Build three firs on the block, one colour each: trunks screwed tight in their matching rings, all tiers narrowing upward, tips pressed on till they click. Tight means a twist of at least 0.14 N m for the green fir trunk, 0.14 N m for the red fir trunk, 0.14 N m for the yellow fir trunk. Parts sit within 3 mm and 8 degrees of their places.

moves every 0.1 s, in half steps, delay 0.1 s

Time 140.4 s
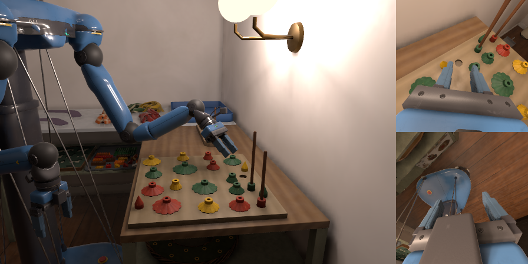C517 R390630432500600500469500405094e316583457 L534593486558564450434500425042e429585535

L528506400500518500500
L526510418498514500500
L522512448
L514510476500502500500
L506504494
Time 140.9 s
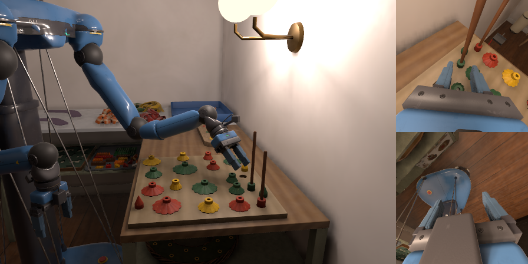C517 R391630432500600500469500405094e316582457 L540596467552565444426500432042e438578527

hold
hold
hold
hold
L508506492
L518514482
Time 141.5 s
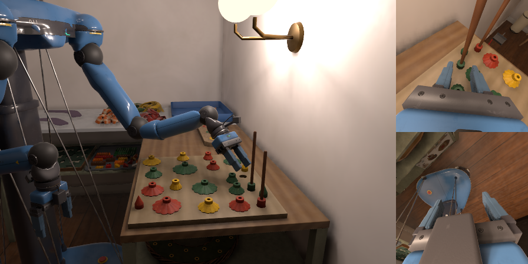C517 R390630432500600500469500405094e316583457 L541596467552565444427500432042e438578527

L524520472
L528524468
L526520472
L518514480500500498460
L508508490500500498460
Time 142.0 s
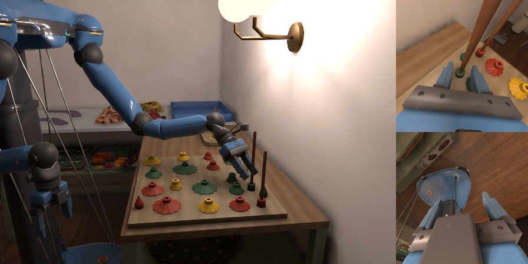C517 R391630432500600500469500405094e316582457 L548602460552565444426500432042e444572523

L502502498500500500460
hold
L500500502500500500467
hold
L500500500
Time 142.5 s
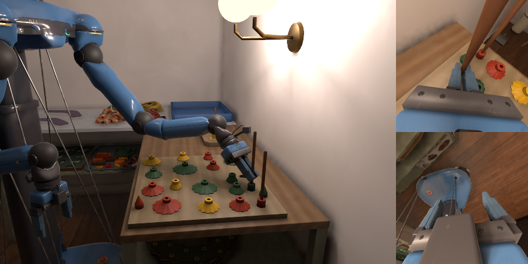C517 R390630432500600500469500405094e316582457 L548602459552564444426500432009e444571523

hold
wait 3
L500488500
L500476500
L500458500
L500446500
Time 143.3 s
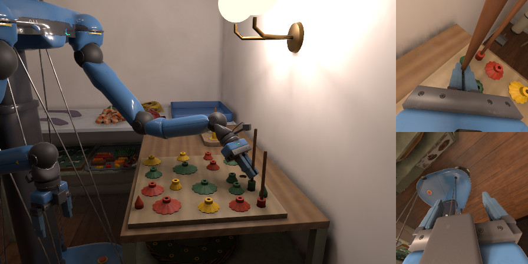C517 R391630432500600500469500405094e316583457 L548597459552564444426500432009e445571523

L500452500
L500464500
L500480500
hold
hold
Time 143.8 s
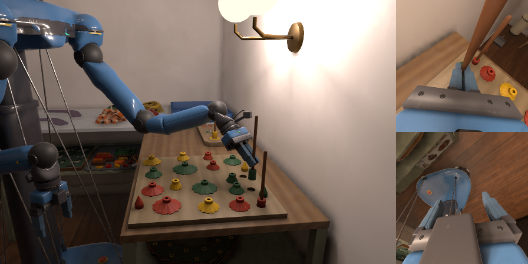C517 R391630432500600500469500405094e316583457 L548589459552564444426500432009e446570522

L498496516500498500500
L498492536500494500500
L496488564500490500500
L494484588500486500500
L494480602498484500500
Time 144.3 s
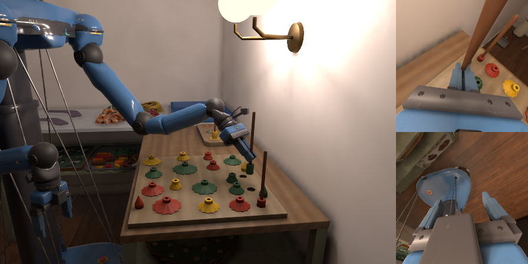C517 R391630432500600500469500405094e316583457 L547587473556564448432500427009e443574528

L494480608500482500500
L494480610500482500500
L494480610500482500500
L494480612500482500500
L494480612500482500500
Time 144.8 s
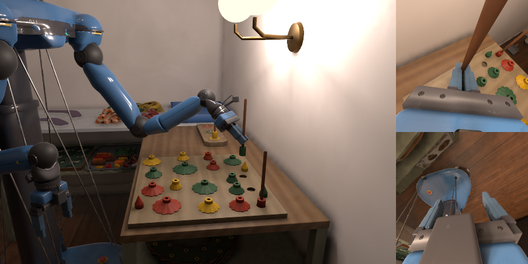C517 R390630432500600500469500405094e316583457 L546581503564564457445500417009e438580539

L494482612500482502500
L494482610500482502500
L494482610500482500500
L494482610502482500500
L492482610502482500500
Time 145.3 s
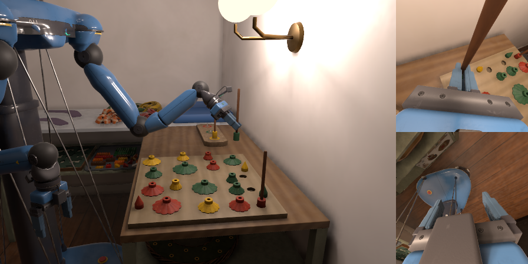C517 R391630432500600500469500405094e316583457 L544576533570564469460500409009e435582549

L492482612500482500500
L492484610500482500500
L494484610500482500500
L494484610500482500500
L494482612500482500500
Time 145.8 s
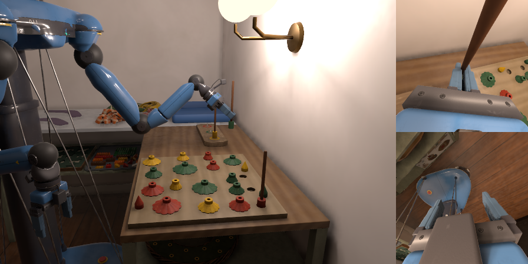C517 R390630432500600500469500405094e316583457 L542572564574564481476499403009e435581559

L496482612502482500500
L494486610502484500500
L488494610500482500500
L484500610500482500500
L474514606500480500500
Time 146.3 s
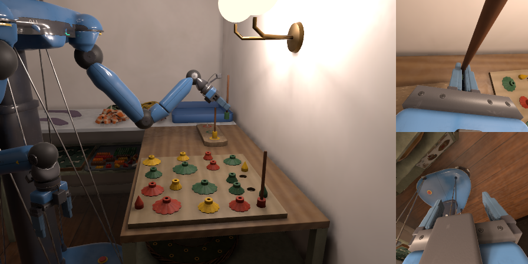C517 R391630432500600500469500405094e316583457 L539569595576564493492500400009e436578571

L464528600500480500500
L456546588500480500500
L450560574502480500500
L448570560502482500500
L452570546500486500500
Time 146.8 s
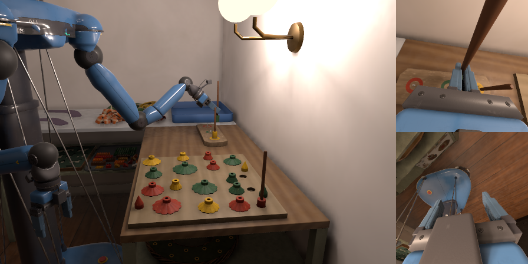C517 R390630432500600500469500405094e316583457 L527583618576564508510500401009e424584573

L466556528500490500500
L480538514
L492518506
hold
hold
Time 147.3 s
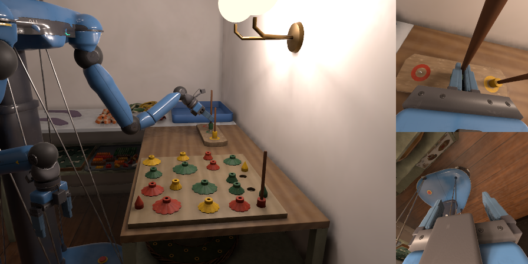C517 R391630432500600500469500405094e316583457 L522592622576564511514500401009e419587571

hold
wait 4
L500506500
L500516500
L498520500
L498518500
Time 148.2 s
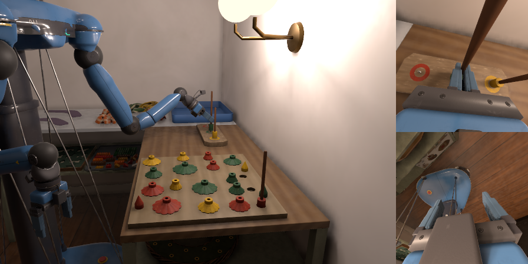C517 R390630432500600500469500405094e316583457 L522594622576564511514500401009e418587571

L500512500
hold
hold
L500504500500500502533
hold
hold
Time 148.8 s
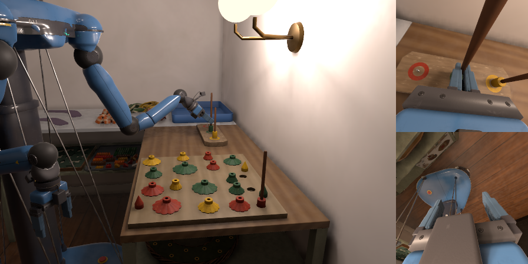C517 R390630432500600500469500405094e316583457 L522596622576564511515500401010e418587571

hold
hold
hold
L492494498
L482488496
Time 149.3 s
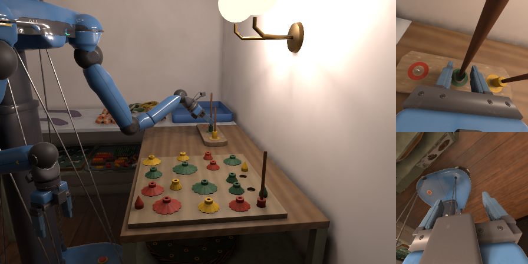C517 R390630432500600500469500405094e316583457 L522596622576564511514500401042e417588570

L470484492
L460478488
L464480466500504500500
L480488434500510500500
L498494410500514500500
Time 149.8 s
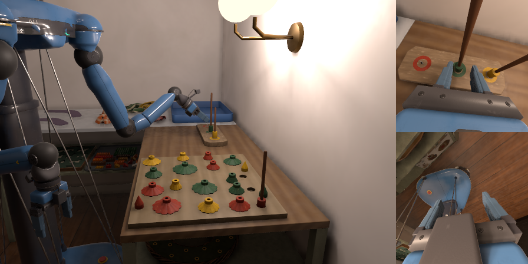C517 R390630432500600500469500405094e316583457 L513592616576564510512500401042e412591566

L508498398500516500500
L512500392498518500500
L514500390498518500500
L516500392500518500500
L516500392500518500500
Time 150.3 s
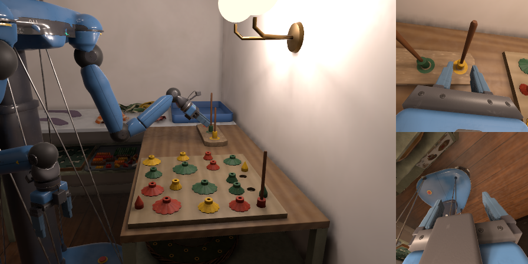C517 R390630432500600500469500405094e316583457 L516591587576564498497500400042e408593557

L518500394500516500500
L518500394498516500500
L516500392498518500500
L516500392500518500500
L518500394500518500500
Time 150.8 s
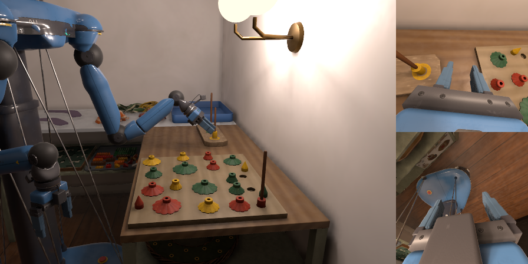C517 R391630432500600500469500405094e316583457 L520591557575565486481500402042e409593551

L520500394498518500500
L520500394498516498500
L518500394500516498500
L518500394500518500500
L518500394500518500500
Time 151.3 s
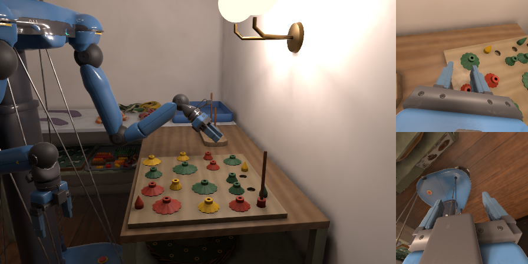C517 R390630432500600500469500405094e316583457 L526592528572564474466500406042e414592545

L518500394500516500500
L518500394498516500500
L520500394498518500500
L520500394500518500500
L518500394500516500500
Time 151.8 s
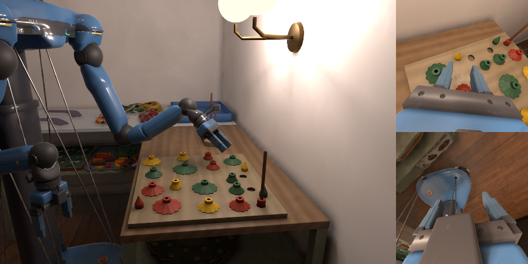C517 R390630432500600500469500405094e316583457 L531592498567564463451500413042e423588537

L518500396500516500500
L518500396500516500500
L518500396500516500500
L518500396498516500500
L520502394498516500500
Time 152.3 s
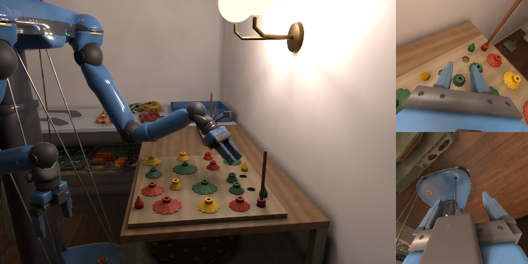C517 R390630432500600500469500405094e316582457 L536592469560565453439500421042e433581525

L522504398500516500500
L522506406500514498500
L522510426500510498500
L520512452500506500500
L514508478
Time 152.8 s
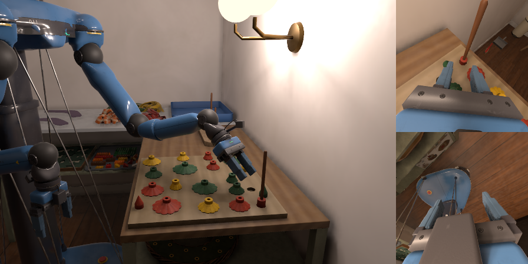C517 R391630432500600500469500405094e316582457 L542595444554564446429500429042e442569514

L506502496
hold
hold
hold
hold
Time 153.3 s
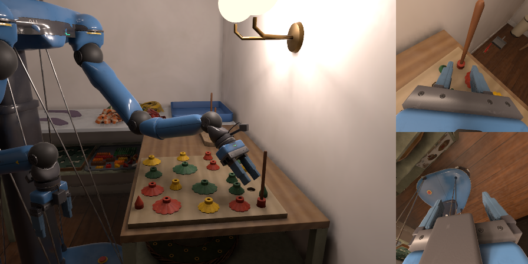C517 R390630432500600500469500405094e316582457 L543595442554564446429500430042e443568514

hold
L500502502
hold
L500500500
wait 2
L508506492
L518514482
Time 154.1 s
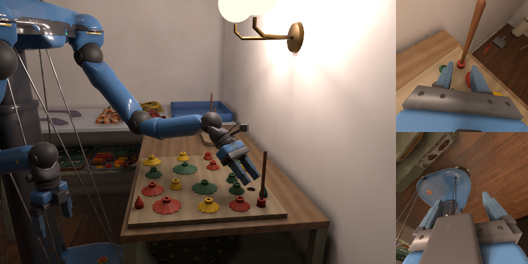C517 R390630432500600500469500405094e316583457 L544596442554564446429500430042e444568513

L526520472
L528522470
L524518474
L518512480498500500460
L510508490500500500460
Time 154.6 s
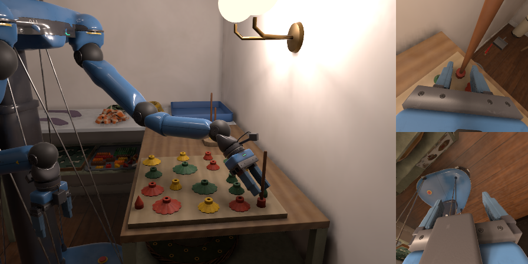C517 R391630432500600500469500405094e316582457 L551602435554564445429500430042e451556508

L502504496500500500460
L500500500500500500465
L500500500
hold
hold
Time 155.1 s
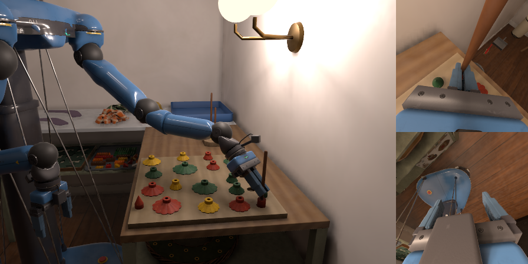C517 R390630432500600500469500405094e316582457 L551602434554564446429500430008e452555507

hold
hold
hold
L500488500
L498474502
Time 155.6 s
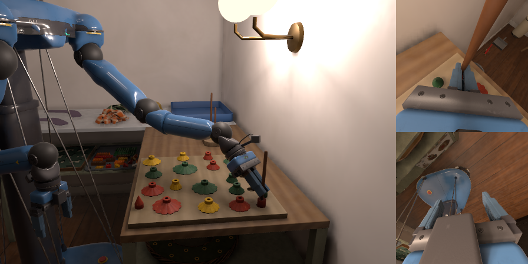C517 R391630432500600500469500405094e316583457 L551601434554564446429500430008e452555507

L498458502
L500448500
L500452500
L500464500
L500482500
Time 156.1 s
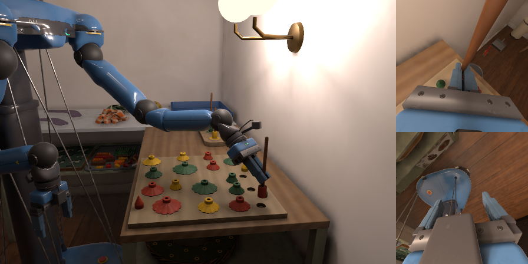C517 R390630432500600500469500405094e316583457 L551590435554564446429500430008e451556508

hold
hold
L496498514
L490496532500498500500
L482496560500494500500
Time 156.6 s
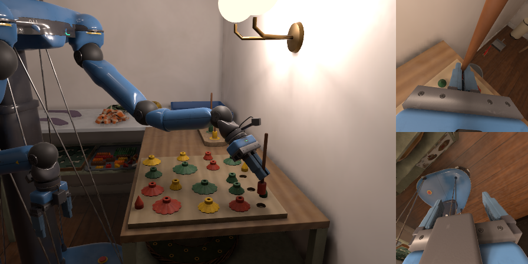C517 R391630432500600500469500405094e316583457 L550589438554564446429500429008e450559510

L476494584500490500500
L472494598500488500500
L470494602500488500500
L472496606500488500500
L474498606500486500500
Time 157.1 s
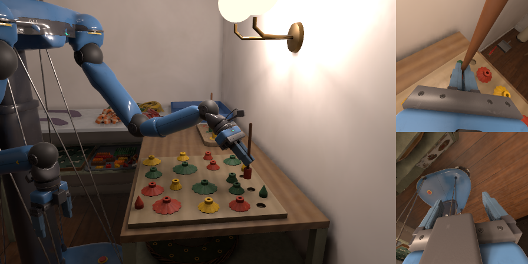C517 R390630432500600500469500405094e316583457 L543587464560564452437500422008e439576523

L474498606500486500500
L474498606500486500500
L474500606500484500500
L476500606500484500500
L478500608500484500500
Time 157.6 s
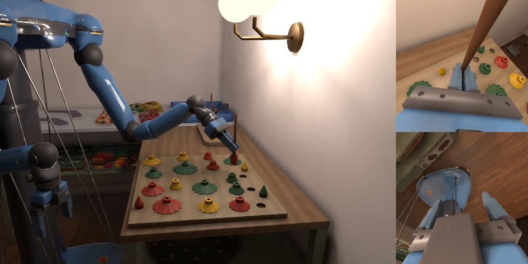C517 R390630432500600500469500405094e316583457 L535587493566564461449500414008e428586535

L478502608500484502500
L478502608500482502500
L478502608500482500500
L480502610502482500500
L480502610502482500500
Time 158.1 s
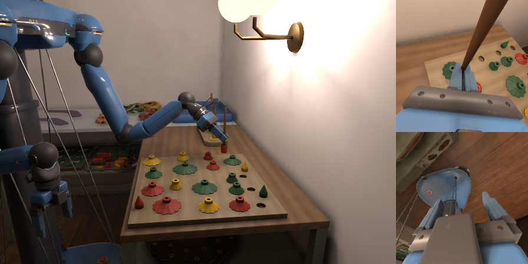C517 R390630432500600500469500405094e316583457 L529587523571564472463500407008e418591544

L478500608500482500500
L478500608500484500500
L478500608500484500500
L478500608500482500500
L476500608500482500500
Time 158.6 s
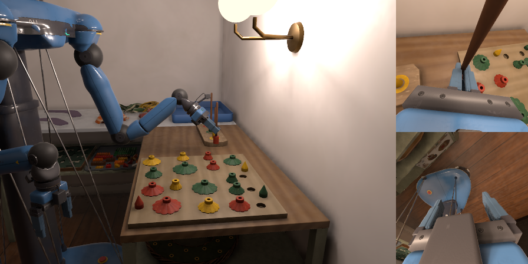C517 R390630432500600500469500405094e316583457 L523587553575564483479499402008e412593551

L476502606502484500500
L476500606502484500500
L474500608500482502500
L474500606500482502500
L476500606500484500500
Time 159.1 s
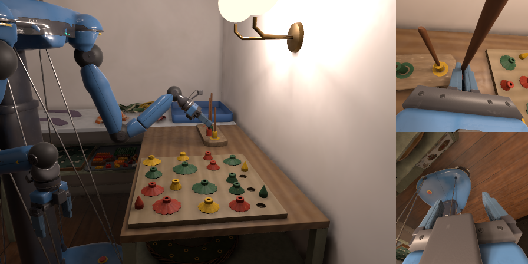C517 R390630432500600500469500405094e316583457 L516588583576564495495499400008e409593557

L478502608502484500500
L480502608502482500500
L486502610500482500500
L492502610500484500500
L498502610500482500500
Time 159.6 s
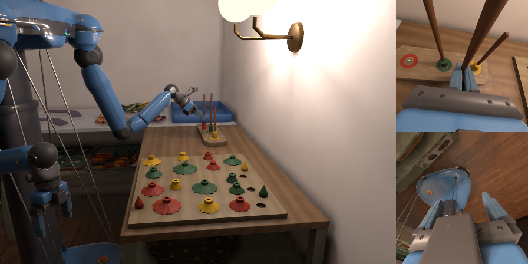C517 R390630432500600500469500405094e316583457 L511588613576564507510499400008e412591566

L504500610500482500500
L514500608502482500500
L520502606502482500500
L524506602502482500500
L526508592500484500500
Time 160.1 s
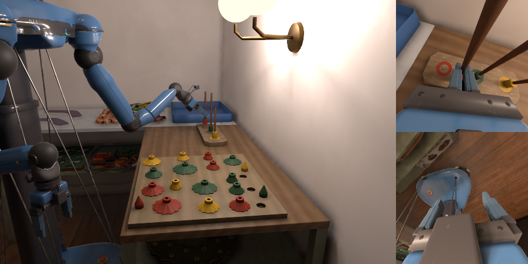C517 R390630432500600500469500405094e316582457 L515589643574564520526500403008e419584580

L520512564500488500500
L512514536
L506508514502496500500
hold
hold
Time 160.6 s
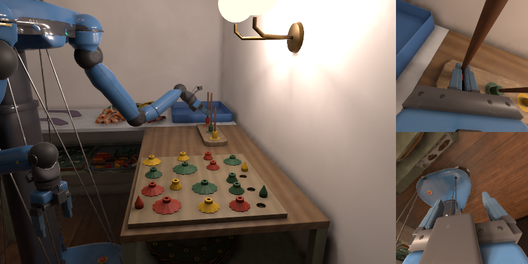C517 R390630432500600500469500405094e316582457 L518592653573564525532500405008e423580584

L500500498
hold
hold
L498504500
L496508500
L498514500
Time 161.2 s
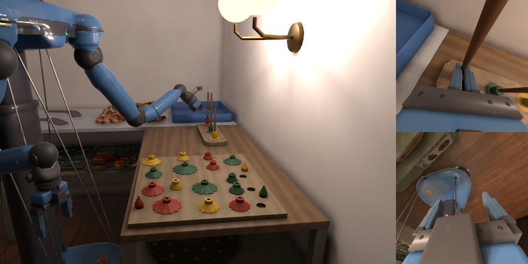C517 R390630432500600500469500405094e316583457 L518593652573564524532500405008e422580584

L500516500
L500514500
L500512500
hold
hold
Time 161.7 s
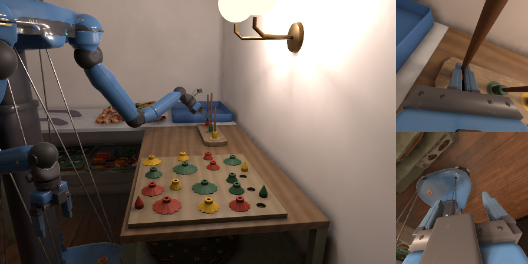C517 R390630432500600500469500405094e316582457 L518596652573564524532500405008e422581583

hold
L500506500500500500533
hold
hold
hold
hold
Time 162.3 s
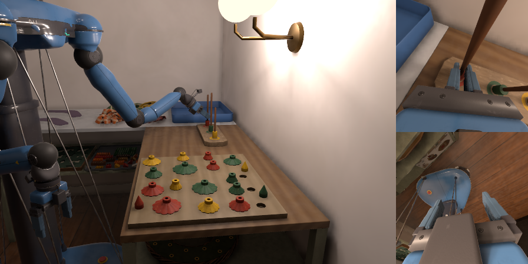C517 R390630432500600500469500405094e316583457 L518597652573564524532500405029e421581583

hold
hold
hold
L492496498500500500482
L482490494
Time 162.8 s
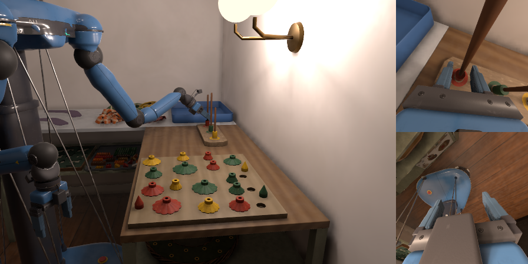C517 R390630432500600500469500405094e316583457 L517596652573564524532500405041e421581583

L470484490
L458476486500502502500
L460474490498504508500
L472480500494506516500
L486486510492508524500
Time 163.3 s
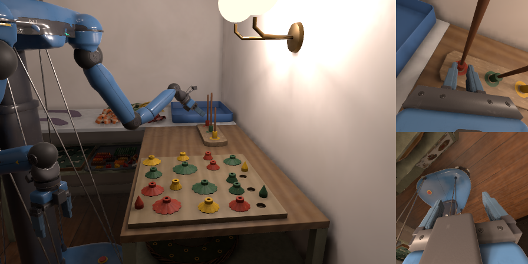C517 R390630432500600500469500405094e316583457 L508590650569569522530500404023e418583583

L494490514492510530500
L496488516492512532500
L494486514492512532500
L494486512492510532500
L494486512494510534500
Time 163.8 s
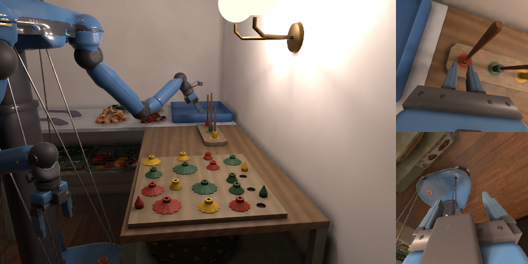C517 R390630432500600500469500405094e316583457 L506588654548587509520500402023e429570594

L496486514494512534500
L500490518494512534500
L502492518496510532500
L504488512498510532500
L502478494498512532500
